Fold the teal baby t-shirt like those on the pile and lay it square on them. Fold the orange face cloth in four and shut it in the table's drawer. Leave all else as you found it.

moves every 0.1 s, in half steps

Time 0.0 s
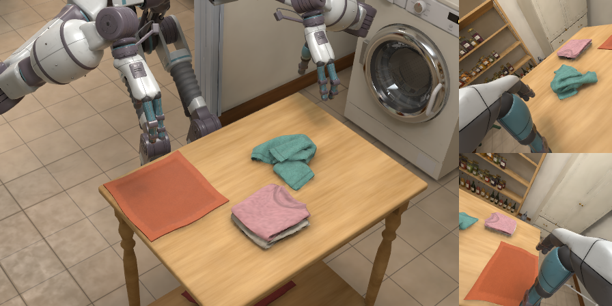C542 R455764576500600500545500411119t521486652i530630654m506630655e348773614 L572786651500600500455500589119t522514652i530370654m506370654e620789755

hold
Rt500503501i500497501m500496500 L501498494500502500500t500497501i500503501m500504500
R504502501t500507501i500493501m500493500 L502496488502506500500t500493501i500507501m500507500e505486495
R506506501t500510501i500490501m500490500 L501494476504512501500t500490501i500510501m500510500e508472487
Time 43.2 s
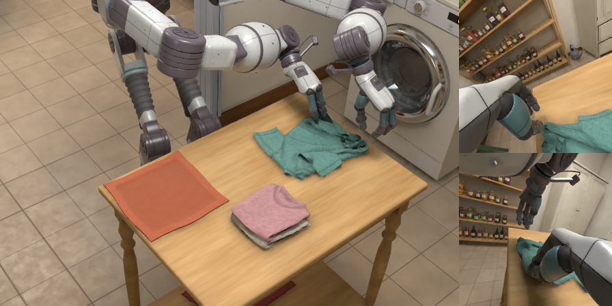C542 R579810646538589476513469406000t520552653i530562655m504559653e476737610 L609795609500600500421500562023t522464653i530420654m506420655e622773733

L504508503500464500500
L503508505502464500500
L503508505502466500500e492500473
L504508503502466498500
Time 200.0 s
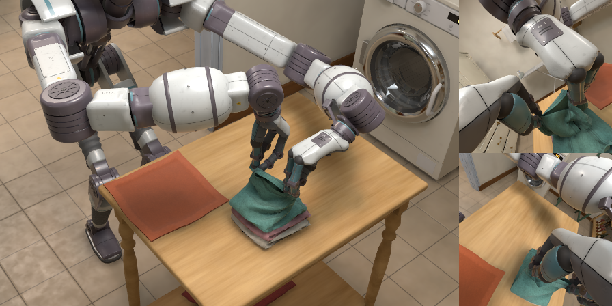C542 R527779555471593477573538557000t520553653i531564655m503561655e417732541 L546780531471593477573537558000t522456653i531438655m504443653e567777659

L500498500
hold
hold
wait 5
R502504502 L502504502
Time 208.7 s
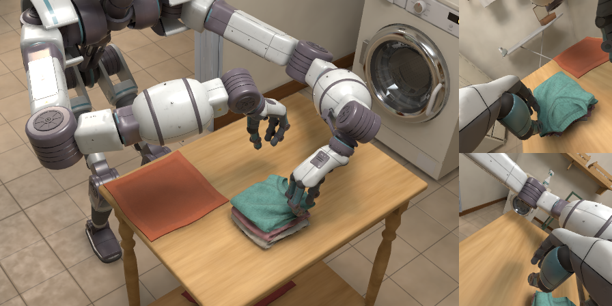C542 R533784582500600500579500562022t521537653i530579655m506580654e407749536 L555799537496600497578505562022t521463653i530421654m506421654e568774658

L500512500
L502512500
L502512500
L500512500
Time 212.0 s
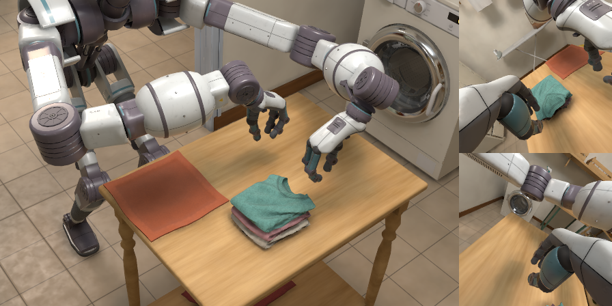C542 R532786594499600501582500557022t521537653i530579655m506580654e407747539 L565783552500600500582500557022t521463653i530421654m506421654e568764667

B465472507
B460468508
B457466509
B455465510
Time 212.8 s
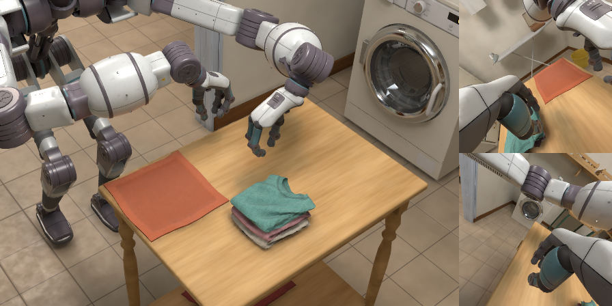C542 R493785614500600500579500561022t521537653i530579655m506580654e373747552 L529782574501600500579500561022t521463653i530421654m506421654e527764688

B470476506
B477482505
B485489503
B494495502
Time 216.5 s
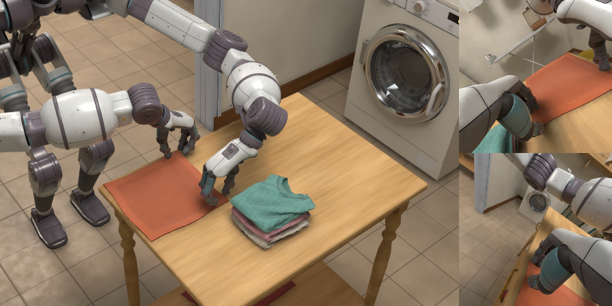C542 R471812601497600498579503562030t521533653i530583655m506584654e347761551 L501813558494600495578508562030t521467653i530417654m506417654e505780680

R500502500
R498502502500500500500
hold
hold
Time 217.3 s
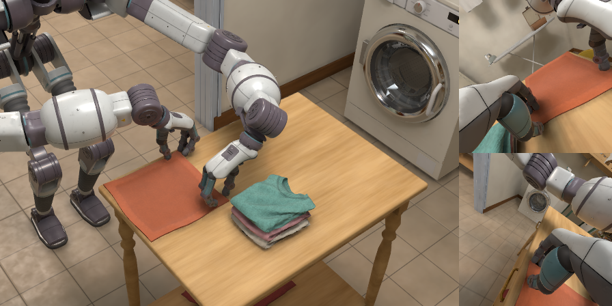C542 R471812601497600498579504561030t521533653i530583655m506584654e346761551 L501814558494600495578508562030t521467653i530417654m506417654e505780680

R500506500 L500506500
R500506500 L500504500
R500506500 L498506500
R500508500 L498508500
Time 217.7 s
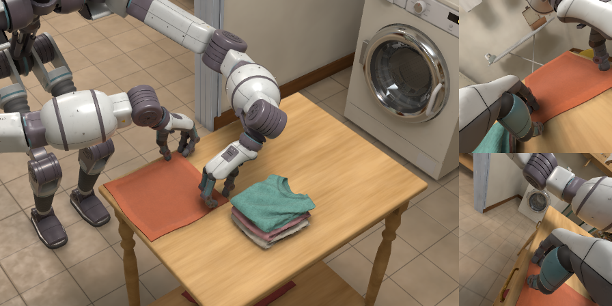C542 R471813601498600498579503561030t521533653i530583655m506583654e346762551 L501814558494600495578508562030t521467653i530417654m506417654e505780680

hold
Ri500501500
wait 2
Rt500505500i500497500m500497500 Lt501497500i500503500m500503500
Ri500496500m500496500 Lt501495500i500504500m500504500
Rt500505500i500495500m500496500 Li500504500m500504500
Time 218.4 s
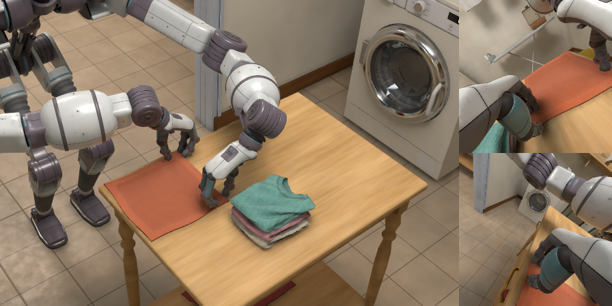C542 R471813601498600498579503561025t521535653i530581655m506581654e346762551 L501814558494600495578507562027t521466653i530419654m506419654e505780680

Rt500505500i500495500m500496500 Li500504500m500505500
Rt500505500i500495500m500496500 Lt500496500i500504500m500505500
R500506498t500505500i500495500m500496500 Lt500496500i500505500m500505500
Rt500506500i500495500m500496500 L500506498t500496500i500505500m500505500
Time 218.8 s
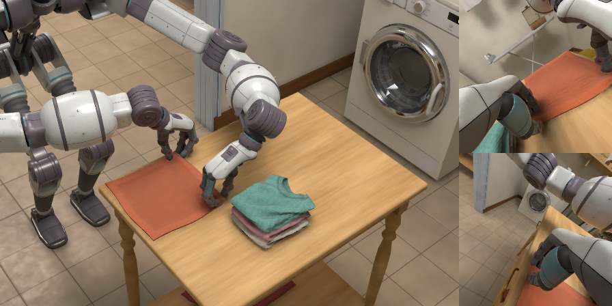C542 R471813601498600498579503561017t521539654i530576655m506577654e346762551 L501814558494600495578507562019t521463653i530424655m506425654e505780680

Rt500506500i500494500m500496501 Lt500495500i500505500m500505500
Rt500507499i500494500m500496500 Lt500495500i500505500m500505500
Rt500508499i500494500m500495500 L500508500t500495500i500505500m500505500
Rt501508499i500494500m500494500 Lt500494500i500505500m500505500
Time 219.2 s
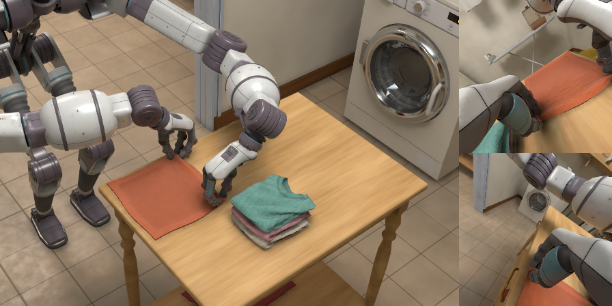C542 R471813601497600498579504561006t521544654i530569655m506572655e346762551 L501814558494600495578507562009t521459654i530429655m506430655e505780680

Ri500494500 Lt500494500i500506500m500505500
Rt501502499i500493499m500495499 L500508498t500494500i500506500m500506500
Ri500495499m500494499 Lt500494499i500507499m500506499
Ri500498499 Lt500493499i500507499m500506499
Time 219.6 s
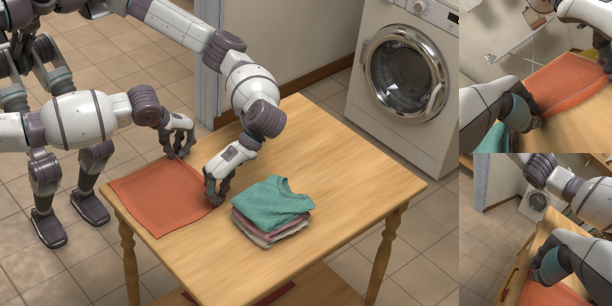C542 R471813601498600498579503561001t521544654i530564655m506566655e346762551 L501814558494600495578508562001t521456654i530434656m506435656e505780680

Rm500495500 Lt501483495i499512496m500506497
Rt501510498i500494498m500498499 L502508500t503469488i499521491m501510494
Rt503524492i499484494m500494496 Lt505456480i498528486m501515492
R500508498t505536485i498475489m501490494 L502508498
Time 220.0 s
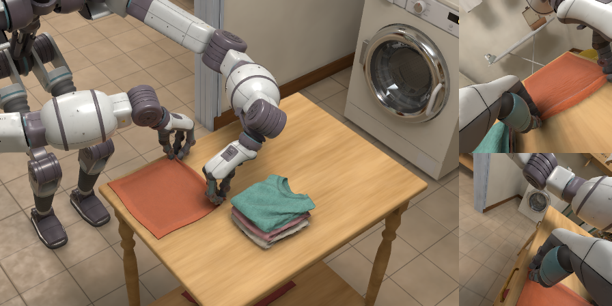C542 R471813601498600498579503561000t521544654i530564655m506564655e346762551 L501814558494600495578508562000t519456654i526437655m506437654e505781680

Rt506541481i498472486m501487493 Lm501513493
Li499529486
R500506500
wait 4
L500508500
hold
hold
R500508500
hold
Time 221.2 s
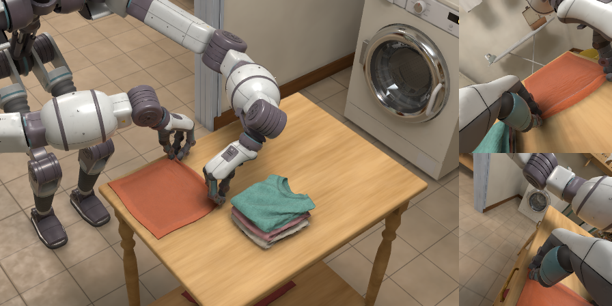C542 R471813601497600497579504561000t521545654i530563655m505563654e346762551 L501814558494600495578508562000t522454654i530435656m504442652e505780680

hold
R498502498 L500502498
R497496495 L498496498
R495486493502500498500 L496486497503500496500
R491476493 L495476495503500494500
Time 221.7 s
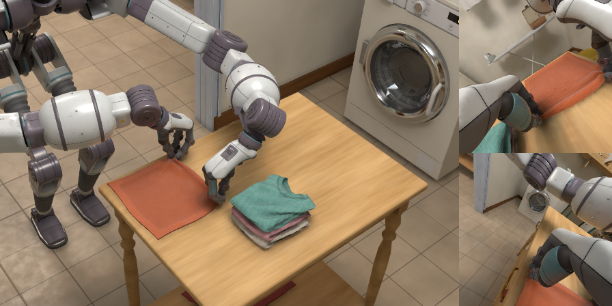C542 R470812600498600498579503561000t521546653i530563655m506561653e345762551 L501812557496600496578506562000t522453654i531435656m504442652e505780680

R487468490502500498500 L491466493505500495500
R484462488502500498500 L487464490505502495500
R482464485505500497500 L486464488505502495500
R482466485 L484468488505500495500
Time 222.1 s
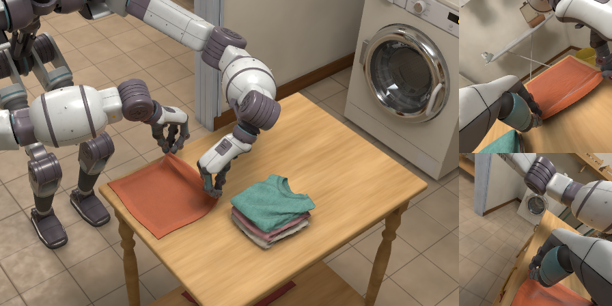C542 R467804597500600500579500562000t521546653i530563655m506561653e341760550 L498805555499600500579501561000t522453654i531435656m504442652e504775676

R478468483503500496500e473490494 L480466485505500495500
R476468482503500496500e467488493 L477468480503500494500
R473472480505500497500e463490493 L473470478503500494500
R473474476505500497500 L471472476503500496500
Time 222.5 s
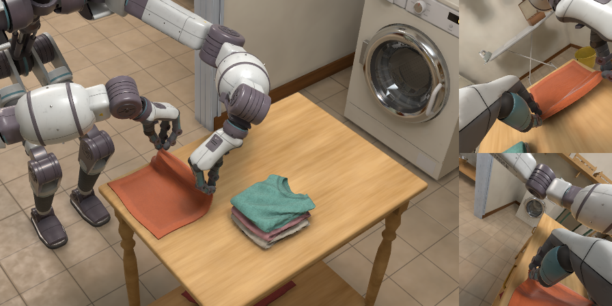C542 R462798593503600502579496562000t521546653i530563655m506561653e334758549 L493799552503600502579496561000t522453654i531435656m504442652e502770671

R471478476505500495500 L469478475505500495500
R469480475507500493500 L469480475505500493500e486470470
R467484475507500491500 L468482473507500491500
R466486473507500491500 L466484473507500491500
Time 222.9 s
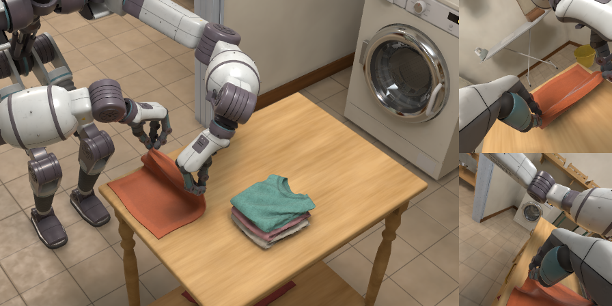C542 R456793588509599506578489561000t521546653i530563655m506561653e325759548 L487794546508599507578489561000t522454654i531435656m504442652e499765665

R464494473507500491500 L466492473507500491500
R466498473509500491500 L466498471508500489500
R466506473509500491500 L466504471508500489500
R466510473510500489500e445524506 L464510473508500489500i497530486
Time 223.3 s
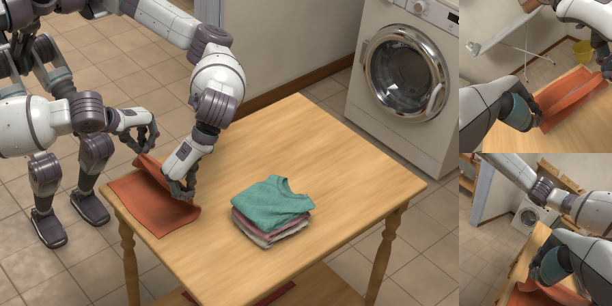C542 R448793582516598512577480560000t521546653i530563655m506561653e313764548 L479794541516598512577480560000t522454654i531435656m504442652e493761656

R466516473510500489500e447522506 L464516473510500487500
R467518475510500489500 L466518473510500487500t505458480
R469524475510500489500 L469522473508500487500t505457480
R471526478510500489500 L471524476508500489500
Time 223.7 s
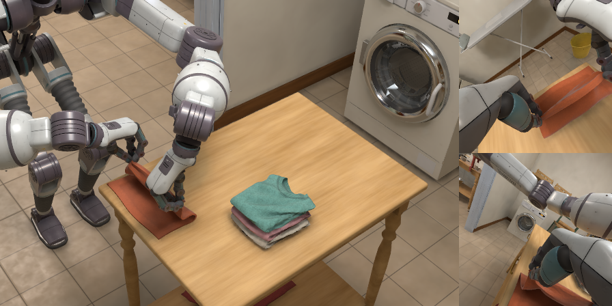C542 R442797577524595519575469559000t521546653i530562655m506561653e302769550 L473798536524595519575469559000t522454654i531436655m504443652e486759648

R473528480510498489500 L473528478508502489500
R473532480510500489500 L475532480510502489500
R477536480510500489500 L475534480508500489500e466494469
R478536483507500491500 L476534482508500489500
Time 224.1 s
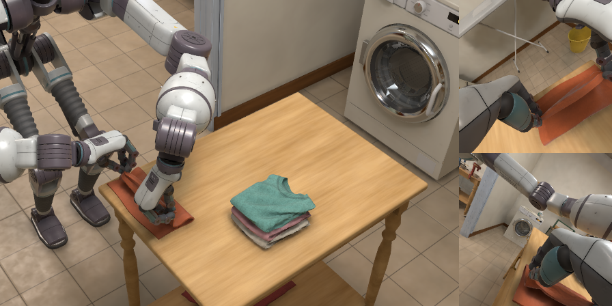C542 R437804573532592525572460557000t521546653i530562655m506561653e294776553 L468805532532592525572460556000t522454654i531436655m504443652e478758641

R484532488507500493500 L484530486505500491500
R487528492505500495500 L487528490503500494500
R491522495503500496500e487510506 L493522493503500496500
R494516497502500498500e492504503 L495514495
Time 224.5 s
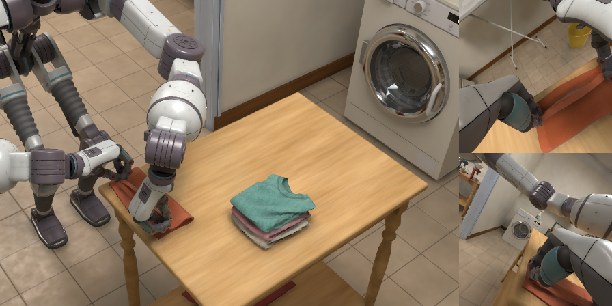C542 R434809571535590527570456555000t521547653i530562655m506561653e290781556 L465810530535589527571455555000t522454654i531436655m504443652e473759637

R496508497502500498500e496502501 L496506497500500498500
hold
hold
hold
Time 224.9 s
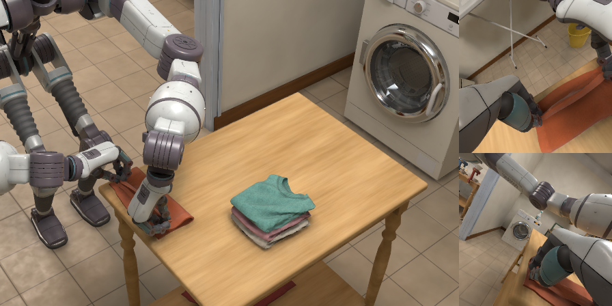C542 R434809571536589528570455555000t521547653i530562655m506561653e289781556 L465811530536589527570455555000t522454654i531436655m504443652e473759637

R504496503 L504498501
R505492505498500502500 L506492503500500502500
R509484509 L507484505
R512478512497500504500 L511478508497500504500
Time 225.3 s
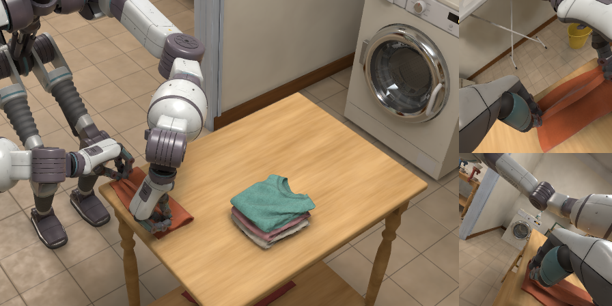C542 R435807572535590527571456556000t521547653i530562655m506561653e290780555 L466808530535590527571456555000t522454654i531436655m504443652e474759637

R518474515497500504500 L515474510497500504500
R522472517495500505500 L520472515497500506500
R523472520495500505500 L522472515495500505500
R525474520495500507500 L526474518495500505500
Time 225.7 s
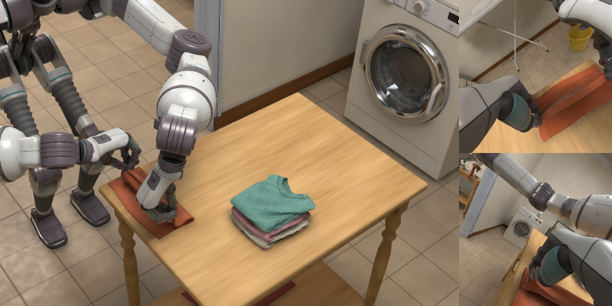C542 R440801576531592524572460557000t521547653i530562655m506561653e295777553 L470803533531592524572460557000t522454654i531436655m504443652e479758641

R527474522495500507500e534470487 L525474520495500507500
R527474522495502507500 L529474522495500507500
R529478524495500507500 L529478524495500507500e534496533
R531484525493500507500 L531484525495500507500
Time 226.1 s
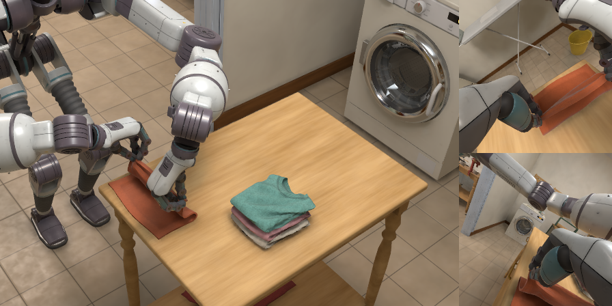C542 R446797581526594521574467558000t521547653i530562655m506561653e303771551 L476798538527594521574466558000t522454654i531436655m504443652e485757647

R533490525493500505500 L533490525495500507500
R534496527495500505500 L535498525495500507500
R536502529497500506500 L538502528495500505500
R538504532495500505500 L538506530495500505500
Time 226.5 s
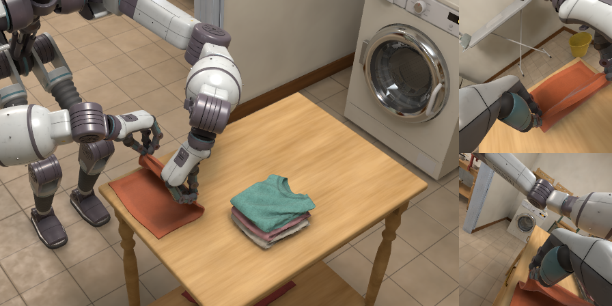C542 R453796586522596518575472559000t521547653i530562655m506561653e312769549 L483797543522596517575472559000t522454654i531436655m504442652e492759654

R534504529495500505500e543486496 L534506527497500506500
R527504522e533484497 L527504522497500506500
R507504505e506496499 L505504505500500500500
R489506490503502496500 L489506490503500496500
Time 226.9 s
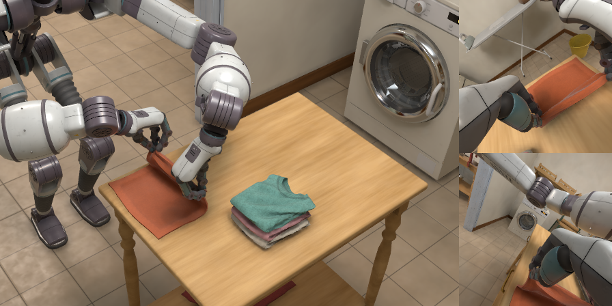C542 R457797590520597516576475560000t521547653i530562655m506561653e319767549 L487799546520597516576474560000t522454654i531436655m504442652e496762660

R473506480505500493500 L469506475507500493500
R466508473508500489500 L464508471507500491500e471482461
R466510473508500489500 L462510470508502489500
R469514477509500491500 L467512475508500489500
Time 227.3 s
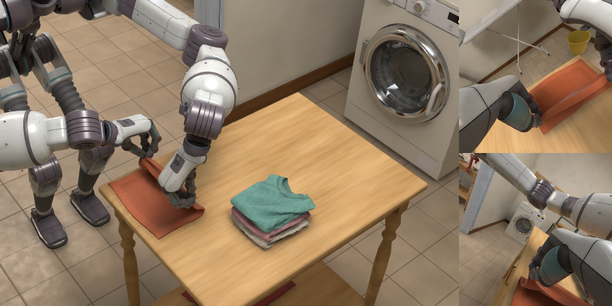C542 R451799584527594520574466558000t521547653i530562655m506561653e309772550 L480800541527594521574466558000t522454654i531436655m504443652e490759652

R473518480509500491500 L469518475507500491500
R473522478507500491500 L471520476507500491500
R473524480507500493500 L471522476505500491500
R474522482507500493500 L473522478505500493500
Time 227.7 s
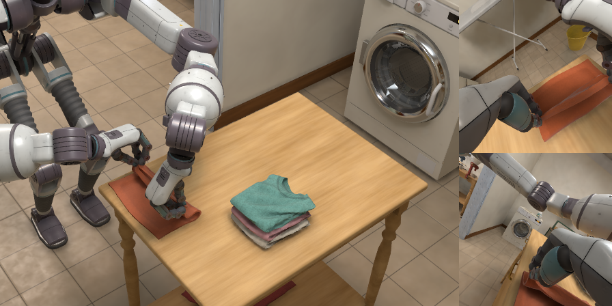C542 R445803580532591526572459556000t521547653i530562655m506561653e301778552 L474805536532591526572459556000t522454654i531436655m504443652e483758645

R480522487505500495500e473514508 L476522482505500495500
R486522488503500496500 L482520485503500494500
R489516492503500496500 L487514490
R493512495 L493510493502502498500
